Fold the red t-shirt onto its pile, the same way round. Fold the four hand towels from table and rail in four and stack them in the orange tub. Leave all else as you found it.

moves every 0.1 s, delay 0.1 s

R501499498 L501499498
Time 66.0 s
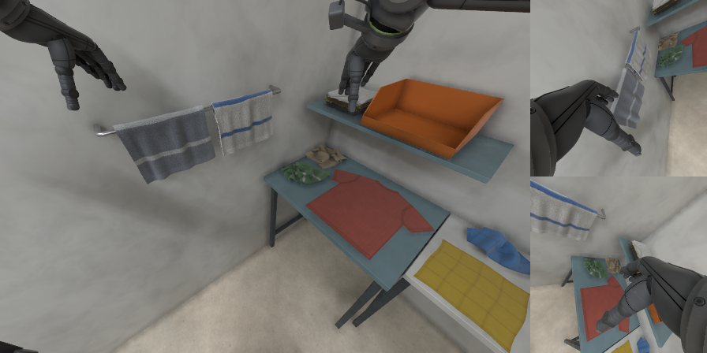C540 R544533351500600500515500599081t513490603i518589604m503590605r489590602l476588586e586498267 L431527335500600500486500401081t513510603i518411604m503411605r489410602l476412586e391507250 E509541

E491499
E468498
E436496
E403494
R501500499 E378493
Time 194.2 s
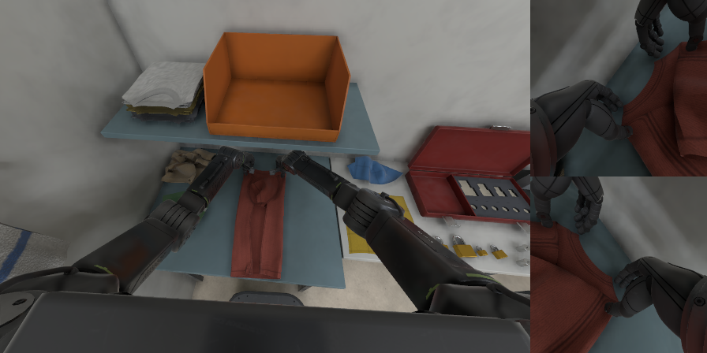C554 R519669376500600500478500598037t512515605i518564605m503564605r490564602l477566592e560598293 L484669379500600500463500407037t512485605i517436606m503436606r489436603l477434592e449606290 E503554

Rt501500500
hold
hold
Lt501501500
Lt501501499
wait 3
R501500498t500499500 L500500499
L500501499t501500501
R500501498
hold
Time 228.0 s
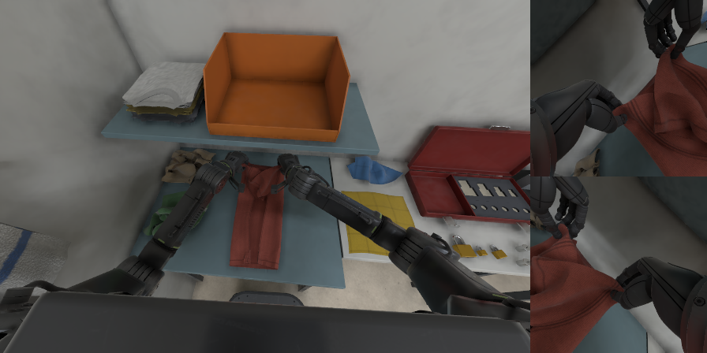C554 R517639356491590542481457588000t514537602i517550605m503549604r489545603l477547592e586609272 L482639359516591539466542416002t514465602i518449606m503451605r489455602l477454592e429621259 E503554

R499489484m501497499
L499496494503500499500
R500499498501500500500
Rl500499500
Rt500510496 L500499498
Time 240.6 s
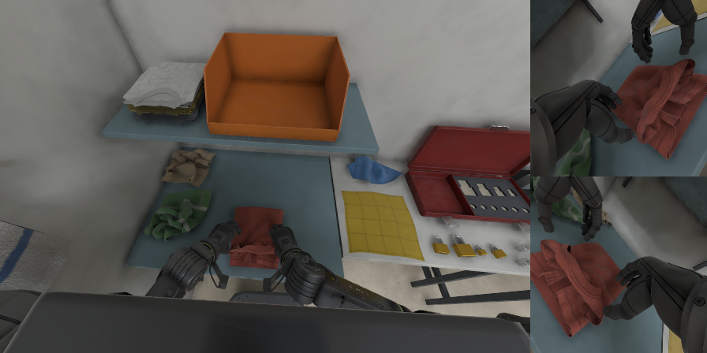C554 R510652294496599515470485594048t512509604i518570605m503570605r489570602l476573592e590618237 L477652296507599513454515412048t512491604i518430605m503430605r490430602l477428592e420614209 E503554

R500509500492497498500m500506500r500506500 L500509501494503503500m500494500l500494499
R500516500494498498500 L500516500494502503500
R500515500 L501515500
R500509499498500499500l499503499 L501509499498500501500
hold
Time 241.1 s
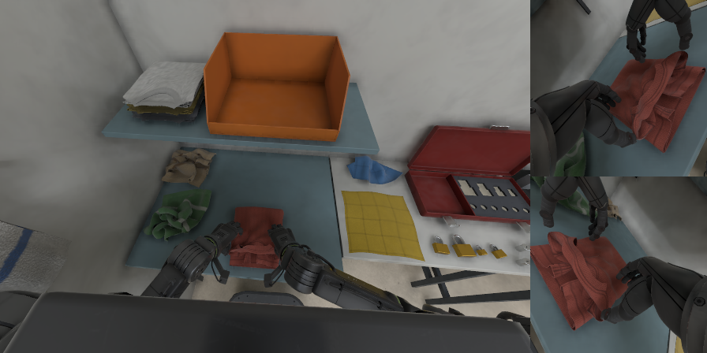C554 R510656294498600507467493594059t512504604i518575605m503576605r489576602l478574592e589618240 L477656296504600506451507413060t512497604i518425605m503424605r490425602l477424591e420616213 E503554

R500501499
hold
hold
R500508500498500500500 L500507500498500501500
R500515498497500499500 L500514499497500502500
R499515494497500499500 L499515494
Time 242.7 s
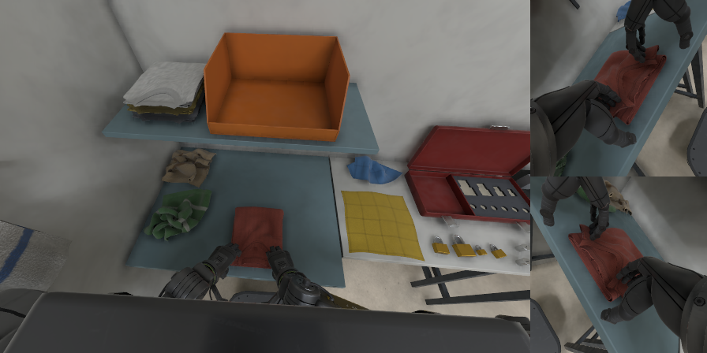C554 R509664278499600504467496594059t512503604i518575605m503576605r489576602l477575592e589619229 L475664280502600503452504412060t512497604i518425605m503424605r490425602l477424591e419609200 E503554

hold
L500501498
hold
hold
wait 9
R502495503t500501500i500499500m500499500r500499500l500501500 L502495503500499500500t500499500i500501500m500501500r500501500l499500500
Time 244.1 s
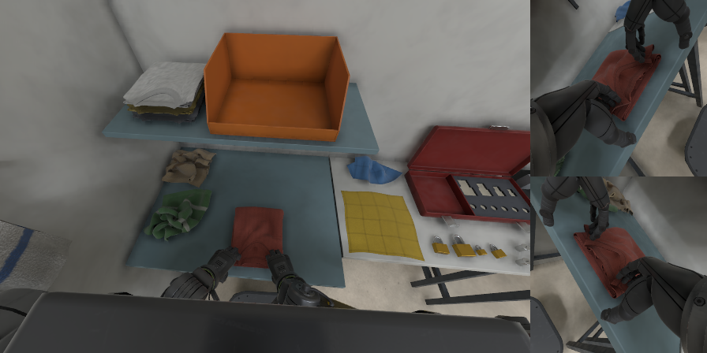C554 R509664277499600504467496594059t512503604i518575605m503576605r489576602l477575592e589619229 L475664279502600503452504413060t512497604i518425605m503424605r490425602l477424591e419608199 E503554

R504489507501500501500t500504500i500497500m500497500r500498500l500498500 L504489508501498499500t500496500i500503500m500503500r500503500l500502500
R507483514502500501500m500499500r500496500 L509483516502497499500t501495500m500501500r500506500l500505500
R510480522503500501500t501510500i500494500m500498500r500495500l500496500 L513480524502497499500t501490500i499505500m500502500r500506500l500504500
R513481531t500503500i500497500m500496500 L518481534502498499500t500497500m500504500r500503500l499500499
R516483539t500505500i500497500m500498500r500496500l500497500 L521483542t500495500i500503500m500502500r500504500l499501499
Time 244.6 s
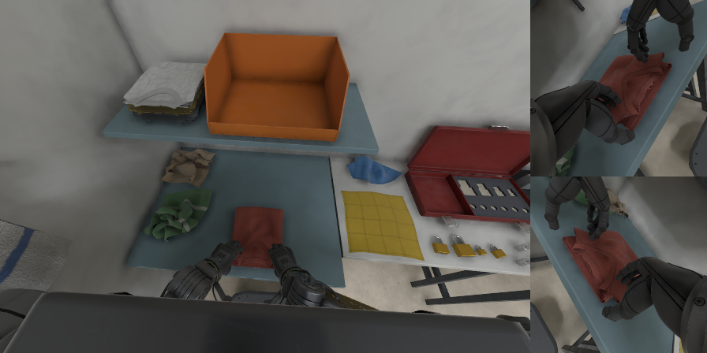C554 R511658283498600506467494594048t513511604i518570605m503573605r489571602l477571592e591617232 L479658286503600505455506411048t513489604i517430605m503427605r490431602l478432593e423612203 E503554

R517488545t499500500i500498500m500498500r500498500 L523488549t499500500i500502500m500502500r500501500l499495498
R517491546t500501500i500499500r500498500e510492531 L522491549t500499500l499498498
R512495534t500508499i500495500m500497500 L516494537t500492500i500505500m500503500
R507497520t500499500i500499500m500498500 L510496521t500501500i500501500m500502500l500496499
Rt500503500i500498500m500499500 Lt500502500m500503500l500500499
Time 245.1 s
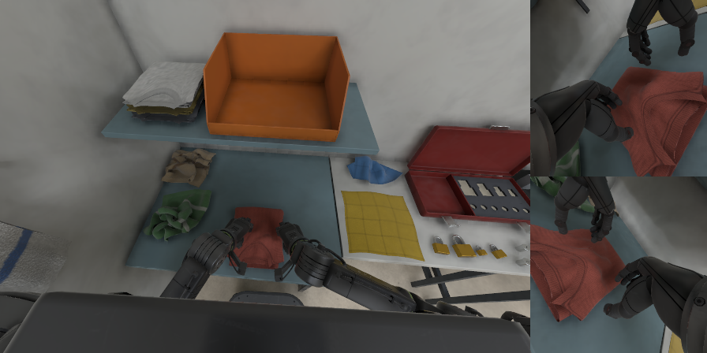C554 R517655298498600506467494594040t513515604i518566605m503569605r489569602l477570592e595615241 L486655302503600505455506411040t513485604i518434605m503431605r490432602l477429592e432622218 E503554

R501498501500500500500t500496500i500502500m500498500 Lt500504500l500501500
R500499499i500501500
Rt500497500
hold
R500500502t500501500r500499500 L500500502t500499500r500501500
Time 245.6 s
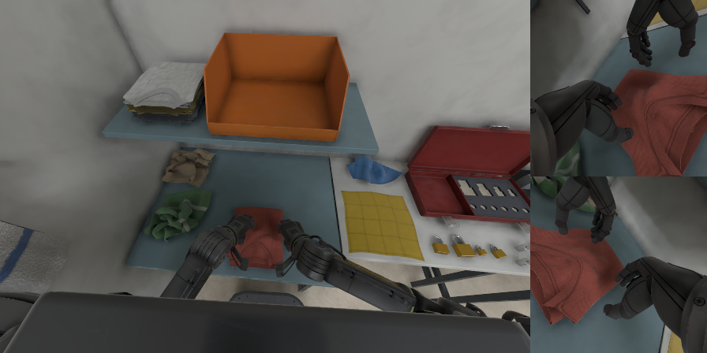C554 R517655299498600506467494594043t512511604i518567605m503568605r489568602l477570592e595615242 L487655303503600506455506411044t512489604i518433605m503432605r490432602l477430592e432622219 E503554

R504499514t500501500 L505500515m500501500l500501500
R508499529r500498500l500499500 L511499531499501500500m500501500
R512500542499500499500t500505500i500497500m500499500r500499500 L517499544t500495500i500503500e508511554
R514501549t500501500i500498500m500498500r500499500l500498500 L519500551499502501500t500499500i500500501r500501500l500501500e508509563
R514501551t500505500i500498500 L519501554499502501500t500495500i500503500m500502500e507505565
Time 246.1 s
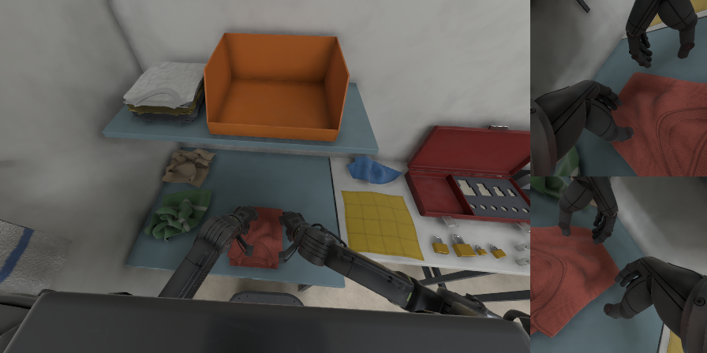C554 R520655308498600505467495594040t512514604i518566605m503567605r489567602l477569592e595614246 L490655312503600505454506411040t513486604i518434605m503433605r490433602l477431592e435625228 E503554

R513501550499500500500t500499500r500499500 L517501553499502501500t500501500i500501500m500501500r500501500e506500564
R510501543499500500500 L514501545m500501500e506497554
R508501534 L511501536499501500500e506496541
R505500521 L506500522
L503499511
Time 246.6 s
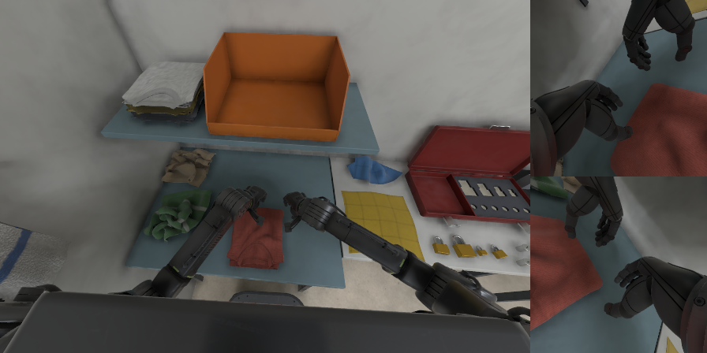C554 R524656326499600503467497594039t512514604i518565605m503566605r490566602l477568592e594611258 L496656331502600502452503412039t512486604i518435605m503434605r490433602l477432592e438625252 E503554

R501499503
hold
hold
B499500500
B491501504
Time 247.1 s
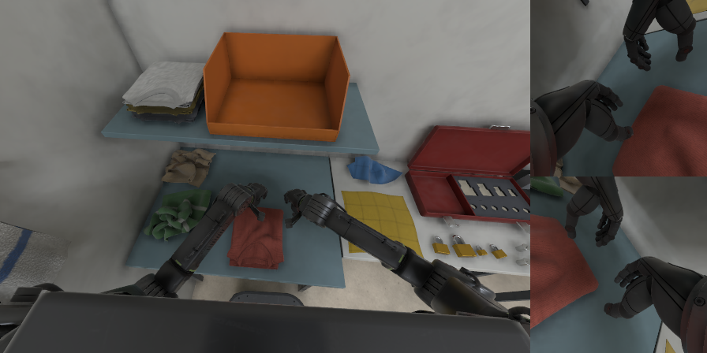C554 R525656327499600504467496594039t512514604i518565605m503566605r490566602l477568592e594611258 L497656332502600503452503412039t512486604i518435605m503434605r490434602l477432592e438625253 E503554

B477503511
B462506518
L498497494 B452507522
B447507524
B450507523
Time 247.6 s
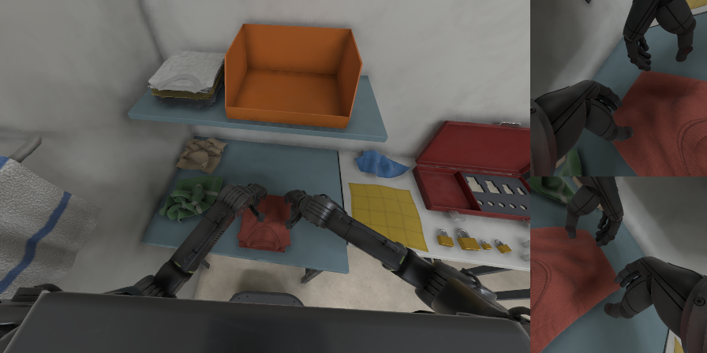C554 R525655326499600504467496594039t512514604i518565605m503566605r490566602l477568592e595611258 L497656332502600503452504413039t512486604i518435605m503434605r490434602l477432592e439625253 E503554

B458506519
B472504513
B488502506
hold
hold
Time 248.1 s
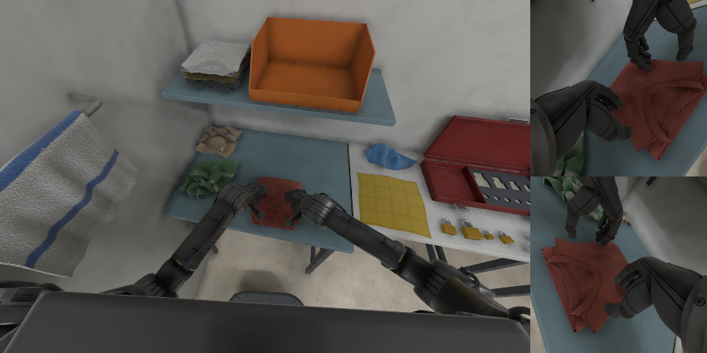C554 R525656328499600504467496594039t512514604i518565605m503566605r490566602l477568592e594611260 L497656333502600503452503413039t512486604i518435605m503434605r490434602l477432592e439625255 E503554

B499500500 E497500
E491500
E487500
E489500
hold
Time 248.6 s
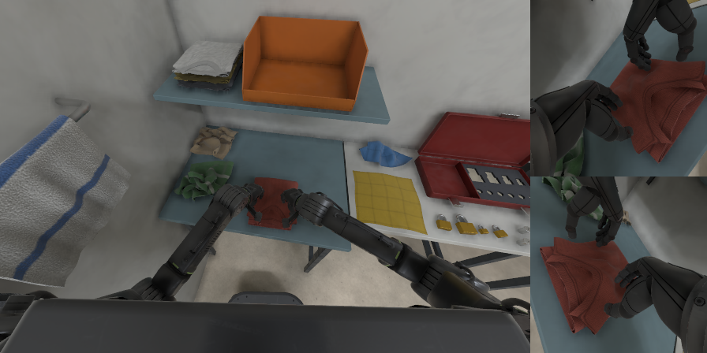C554 R521656328498600504463496593039t512513604i518565605m503566605r490566602l477568592e593611263 L493656332502600503455503411039t512486604i518435605m503434605r490434602l477432592e438625251 E501554

hold
hold
hold
hold
hold
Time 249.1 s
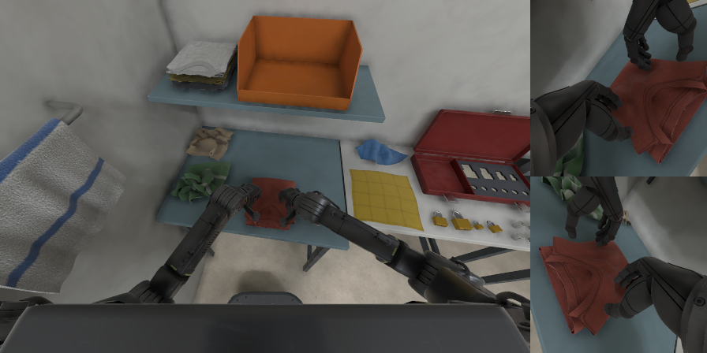C554 R520656328498600504462496593039t512513604i518565605m503566605r490566602l477568592e593611263 L492656332502600503456503410039t512486604i518435605m503434605r490434602l477432592e437625250 E500554

R500502501r500499500l500499500 L500502501t500499500r500502500l500501500
R500504503t500505500i500498500m500499500r500497500l500497500 L501504503t500495500i500503500m500502500r500504500l500504500e497498507
R500507505499500499500t500502500m500498500l500498500 L501507505499500501500t500498500i500502500r500502500l500501500e498498509
R500510507498500499500t500502500i500499500m500499500r500495500l500495500 L501510506499499501500t500497500i500502500m500501500r500504500l500505500e500498510
R500512508t501507499i500496500m500497500 L502512507498499501500t501492498i500505499m500503499e501498511
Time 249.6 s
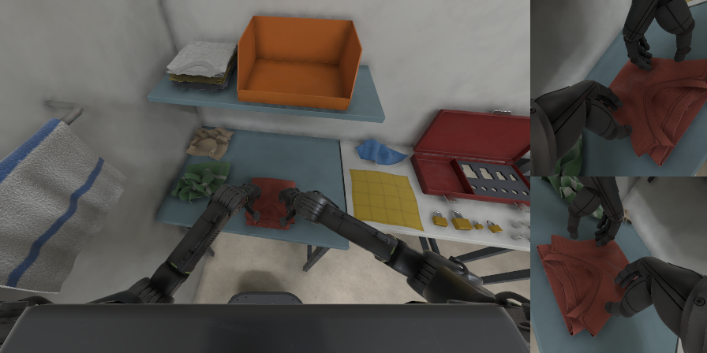C554 R520658329499600502462497593035t512516604i518563605m503564605r490563602l477565592e592611264 L492658334501600502456502410035t513484604i518437605m503436605r490437602l477435592e437624252 E500554

R500513508498501499500t500504500i500496500m500496500r500496500l500496500 L502513508t500497500i500504500m500505500r500504500e500497512
R500511507i500496500m500495500 L502511507l500502500
R500509506i500499500m500499500 L501508505t500499500m500500501
R500505503499500500500t500507499i500497500m500499500r500496500l500496500 L500505503499499500500t500491498i500504499m500501499r499503500l500504500
R500502501t500501500i500499500r500498500l500498500 Lt500498500i500502500m500501500
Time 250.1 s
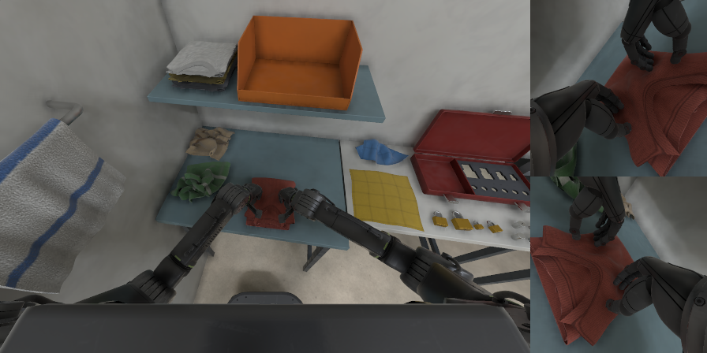C554 R520662332500600500463500593026t513521604i518559605m503561605r490558602l477560592e589612265 L493662336500600500457500410025t513478604i517442605m503439605r490441602l477439592e437623255 E500554

Rt501507499i500496500m500497500r500496500l500496500 Lt500502501i500499500r499500500l500500499
Rt500496501i500501500m500499500r500502500l500502500 Li500498501r500499500l500498500
hold
hold
hold
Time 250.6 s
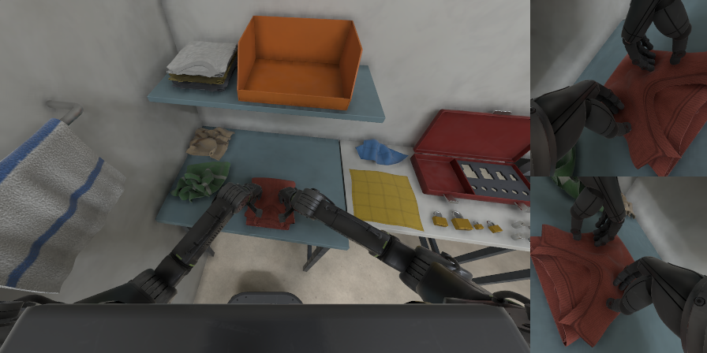C554 R520663332500600500463500593027t513520605i518559605m503559605r490559602l477561592e589612266 L493663336500600500458500409026t513480605i517441606m503441605r489441602l476439592e438623256 E500554

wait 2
R500501499 L500501499
R500503499 L500503499
R499504499 L500504499
R499505499 L500505499
R499505499 L499505499501500501500
R500505499 L499505499
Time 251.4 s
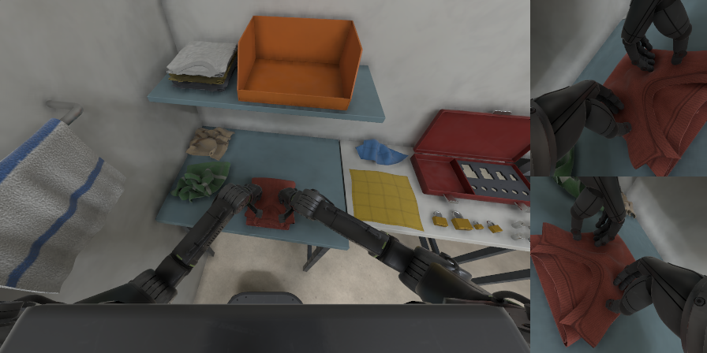C554 R520664332500600500463500593027t513520605i518559605m503559605r490559602l477561592e589612265 L493664336500600500458500409026t513480605i517441606m503441605r489441602l476439592e438623255 E500554

R500505499 L499505499
R500505499 L500505499
R500505499 L500505499
R500505499 L500505499
R499505500 L500505499e497499503
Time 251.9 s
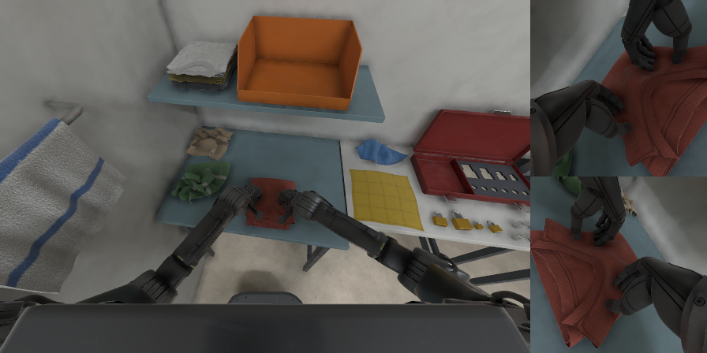C554 R520666332500600500463500593027t513520605i518559605m503559605r490559602l477561592e588613265 L493666336500600501458500409026t513480605i517441606m503441605r489441602l476439592e438624255 E500554

R499505500 L500505499t500501500e495498504
R500499499 L500499499e500500501
R500498499 L499498499
Li500500499
hold
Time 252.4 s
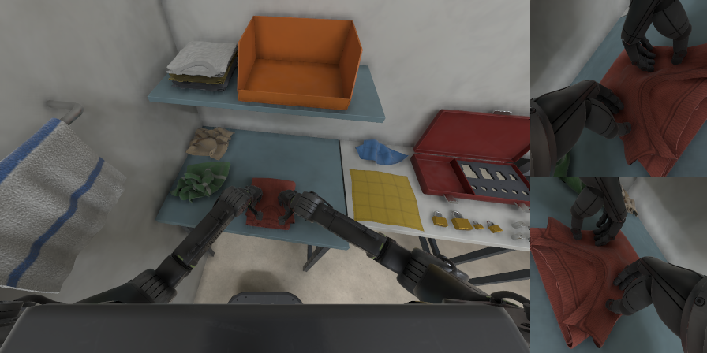C554 R520667332500600500463500593027t513520605i518559605m503559605r490559602l477561592e588613265 L493667336500600501458500409026t513480604i517441606m503441605r489441602l476439592e438623255 E500554

hold
Lt500502500
hold
Li500500501
hold
R499500499
R499500497 L499500497
R498500494 L499500494
R498499492 L498501491
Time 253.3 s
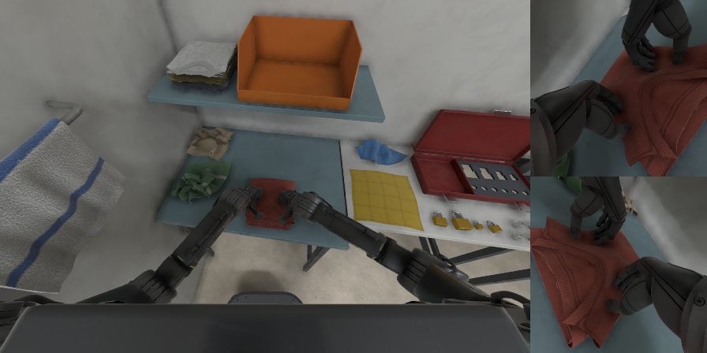C554 R520667332500600500463500593027t513520605i518559605m503559605r490559602l477561592e588613265 L493666336500600501458500409027t513481604i517441606m503441605r489441602l476439592e438624255 E500554

R498500490 L498500489i500500499
R498500489 L498500488
R499500488 L498500488
R499500488 L499501489
R498500488 L499501489t499500500
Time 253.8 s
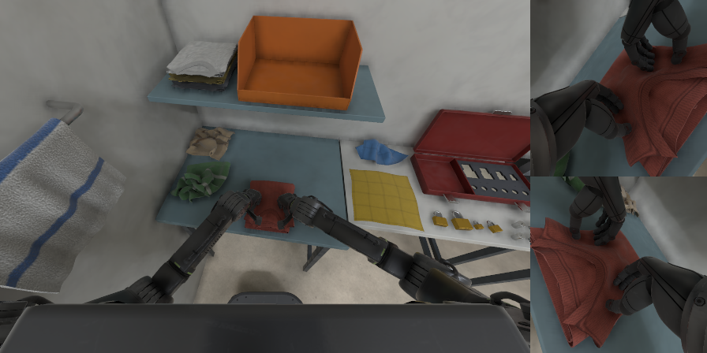C554 R519667328500600500463500593027t513520605i518559605m503559605r490559602l477561592e589614262 L492667332499600501458500409027t513481604i517441605m503441605r489441602l476439592e436624251 E500554

R498500488 L498501488
R498500489 L498500489
R499500491 L498500491i500500501
R499500494 L499500493t501501501
hold
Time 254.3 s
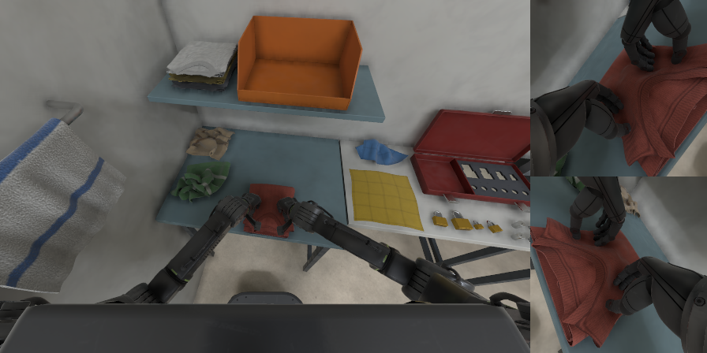C554 R519667324500600500463500593027t513520605i518559605m503559605r490559602l477561592e590614260 L491667328500600501458500409027t512480604i517441605m503441605r489441602l476439592e435625248 E500554

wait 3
Rt500501499 Lt501501500
hold
R500500499
hold
Rt500501500r500498500l500498500 Lt500501499
Rt501507499i500496500m500498500r500495500l500495500 Lm500501500
Rt501514497i500493499m500496499 Li501500499
Rt501514496i500492498 Lt501502500
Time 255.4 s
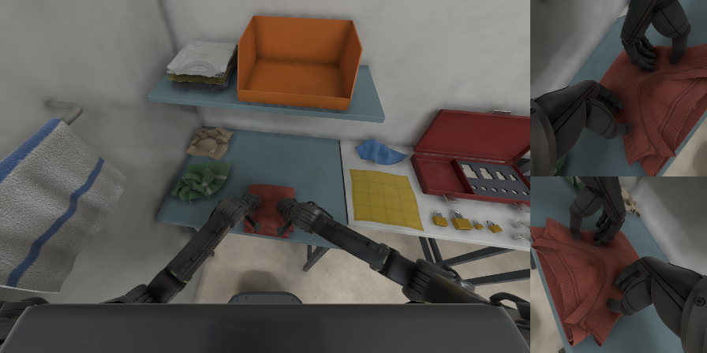C554 R519667324500600500463500593019t513526603i518556605m503558605r490555602l477557592e590614260 L491667328500600501458500409026t513480604i518441606m503441605r489441602l476439592e435625248 E500554

Rt500508498i500495499m500496499r500497500l500497500
Rt500500501i500499500m500498500r500497500 Lt501502500i500499500
Rt499495503i500502501m500499501l500498500 Lt500495500i499502500m500502500r500505500l500506500
Ri500501501r500498500l500498500 Lt501488498i499505499m500503499
Rm500499500r500498500l500497500 Lt501483496i499508499m500505499
Rr500497500 Lt501488497r500503500l501503500
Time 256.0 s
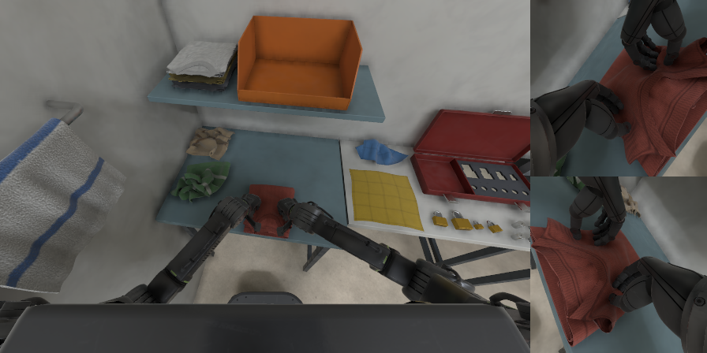C554 R519667324500600500463500593012t513529604i518553605m503555605r490551603l477553592e590614260 L491667328500600500458500409018t513474603i517444604m503443605r489445602l476444592e435625248 E500554

Rt500499500m500498500l500498500 Lt500497500i500503500r500503500l501503500
Lt499503501m500502500r500504500l500503500
Rt500498500l500499500 Lt499505502l500503500
Lt499505502i500499501r500503500
Lt499504502l500502500
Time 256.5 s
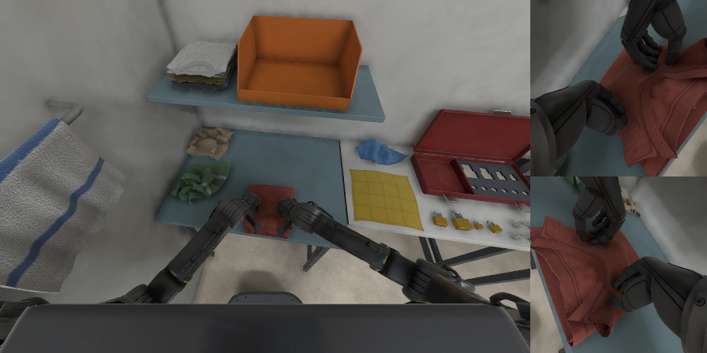C554 R519667324500600500463500593012t513528604i518553605m503553605r490549603l477550592e590614260 L491667328500600500458500409009t513469602i517448604m503447604r489449602l477448592e435625248 E500554

Lt500503501
Lm500501500r500502500l500502500
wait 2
Lt499502500
R499500497 L499500498
R499500495 L499500495
R499500491 L498500492t500502501
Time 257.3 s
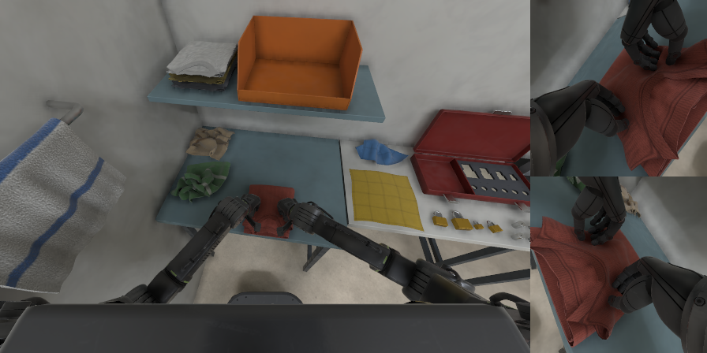C554 R519667324500600500463500593013t513527604i518553605m503553605r490549603l477550592e589614259 L491667327500600501458500409013t513473603i517448605m503447605r489453602l477451592e435625248 E500554

R499500489 L498500489
R498500487t500499501 L498500487
R498500487 L498500487
R497500486 L498501486
R498500486r500499500l500499500 L498501486
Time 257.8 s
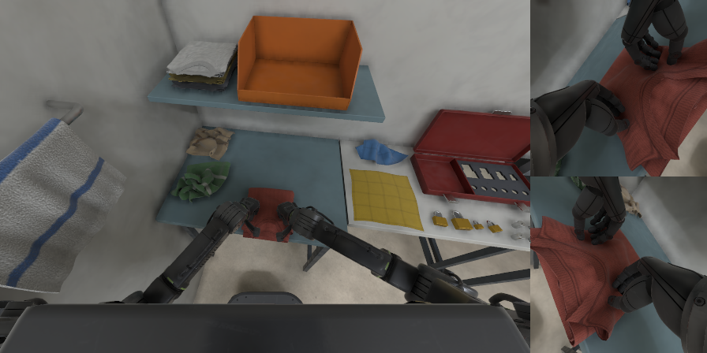C554 R518667320500600500463500593014t513526604i518553605m503553605r490549603l477550592e590615257 L491667324500600501458500409013t513473604i517448605m503448605r489453602l477451592e434625245 E500554

R498500486 L498500486
R498500487 L498500486
R498500487 L498500486
R498500486 L498500487
R498500486 L498500487
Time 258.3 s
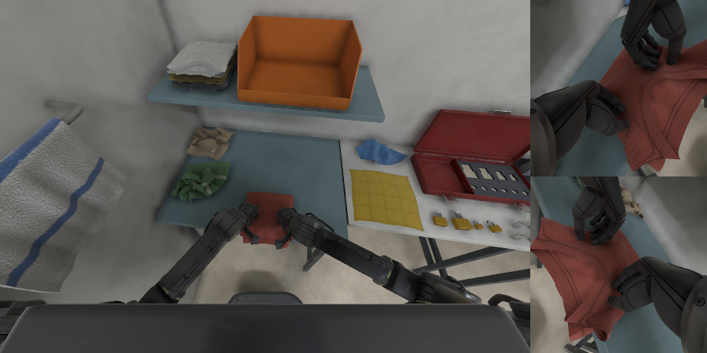C554 R517667314500600500463500593014t513526604i518553605m503553605r490548603l477549592e591615254 L490667318500600501458500409013t513473604i517448605m503448605r489453602l477451592e432625240 E500554

R498500486 L498500487
R498500488 L498500488
R499500491 L498501490
R499500494 L499500493
hold
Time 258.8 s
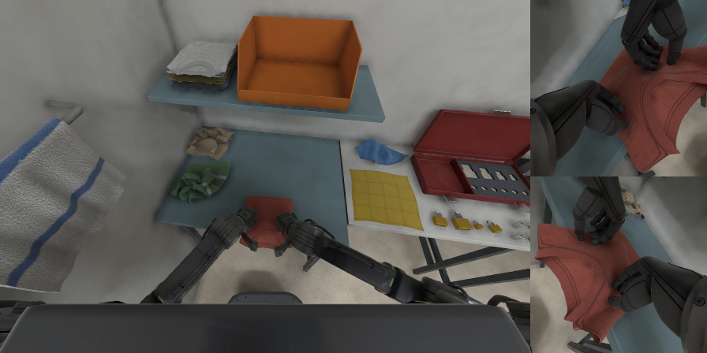C554 R517667310500600500463500593014t513526604i518553605m503553605r490548603l477549592e591616251 L489667314500600501458500409013t513473604i517448605m503448605r489453602l477451592e430625236 E500554

Rr500499500
hold
hold
hold
Rt500501500
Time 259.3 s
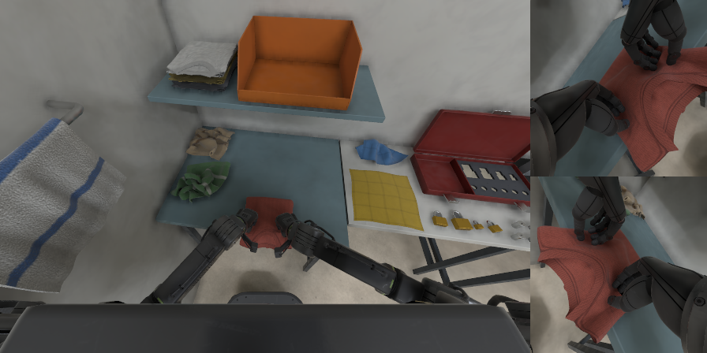C554 R517667310500600500463500593014t513526604i518553605m503553605r490547603l477549592e591616251 L489667314500600501458500409013t513473604i517448605m503448605r489453602l477451592e430625236 E500554

hold
hold
Ri500499500
Rm500499500
hold
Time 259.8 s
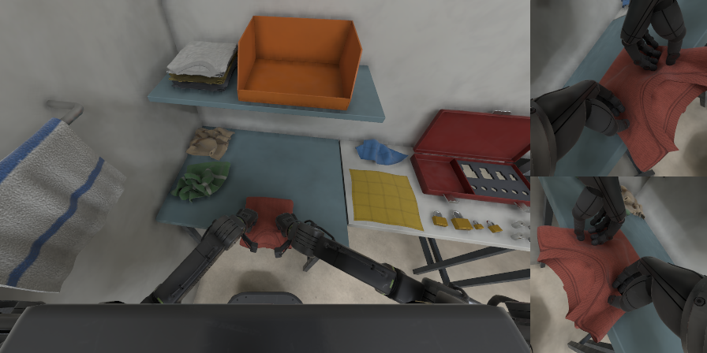C554 R517667310500600500463500593013t513527605i518552605m503553605r490547603l477549592e591616251 L489667314500600500458500409013t513473604i517448605m503448605r489453602l477451592e430625236 E500554

Rl500499500
hold
hold
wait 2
R500491499502501500500 L499492499501500499500
R501482498504501501500t500499500i500501500m500501500r500502500l500503500 L499483499503499498500t500502500i500498500m500499500r500497500l500497500
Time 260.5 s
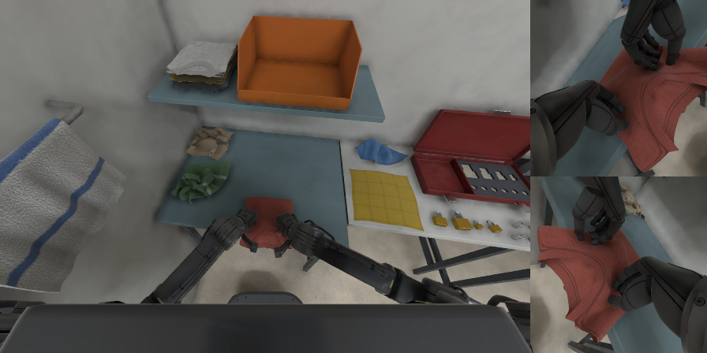C554 R517667310500600500463500593013t513527605i518552605m503552605r490547603l477548592e591616251 L489667314500600501458500409013t513473604i517448605m503448605r489453602l477451592e430624236 E500554

R502472498506502502500t500493500i500506500m500506500r500508500l500508500 L499474498505498497500t500507501i500493501m500493501r500491500l500490500
R503467497508503502500t500491500i500508500m500508500r500512500l500511500 L500470496508497496500t500503500i500496500m500496500l500494500
R506469498508504502500r500511500 L500475492512495495500t500507500i500493500m500492500r500488500l500490500
R511476498507505502500r500507500l500508500 L500483488515493495500t500501500i500499500m500499500r500496500l500496500
R518482498506506502500 L502490480518492494500t500507500i500494500m500494500r500493500l500491500
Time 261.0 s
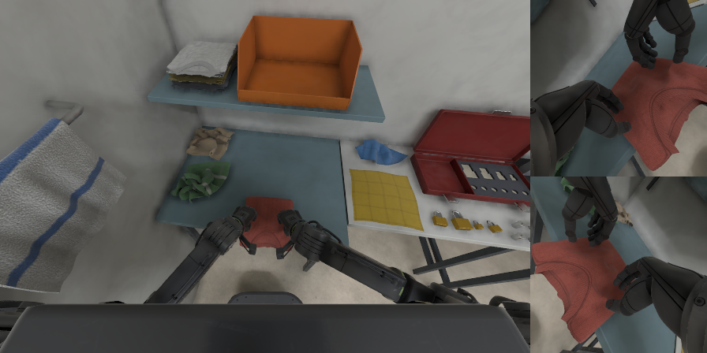C554 R518657310498600508466491594028t512519605i518559605m503560605r490559603l477559592e594615248 L489658313504599510461511408026t513479604i517441605m503441605r489442602l477441592e429624232 E500554

R525486498505506501500 L503493474520492494500t500502500i500498500m500499500r500498500l500497499
R532488498505506501500 L505495467521492494500t500507500i500493500m500493500r500493500l500493499
R535490498505505501500e528480488 L505497465520493494500t500510500i500491500m500491500r500491500l501493500e520481433
R527494498 L505498472514495496500t500509500e517484451
Le510490472
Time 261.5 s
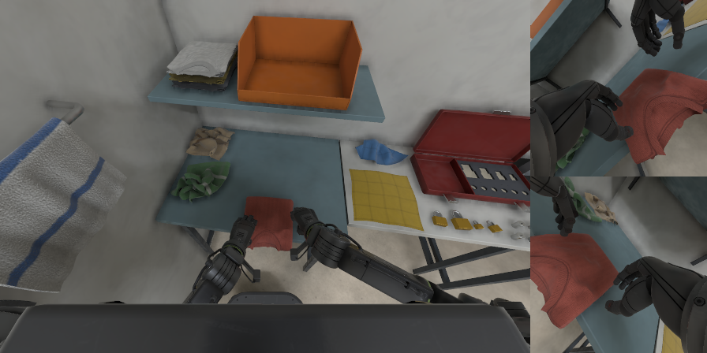C554 R530651310496599516474483595029t512518605i518560605m503560605r489561603l476563592e603609243 L491655303510592538475540412046t513490605i517431605m503431605r489431602l477430592e435619206 E500554

L501500492503499499500l500497500
hold
hold
hold
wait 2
L500500500
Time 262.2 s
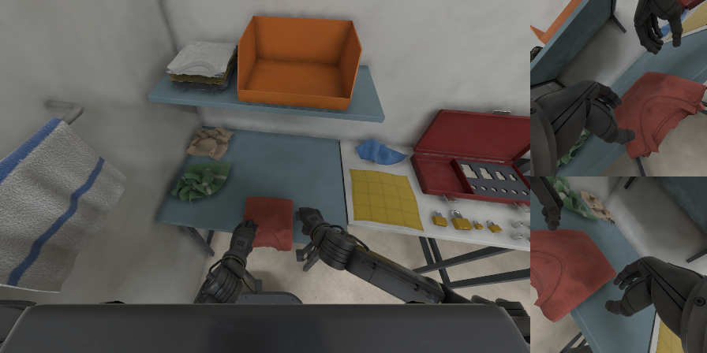C554 R531651310497599517475483595029t512518605i518560605m503560605r489561603l476563592e605608242 L491655301510591541476542413050t513492605i517430605m503430605r489429602l477427592e436618202 E500554

R499499500
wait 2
R513497499501502501500 L502499489507497498500t500503500i500497500m500497500r500497500l500498500e515490478
R524495498503504502500 L504499479513495496500e533479459
R524496498 L505500477512496497500t500502500e525481464
Le502491486
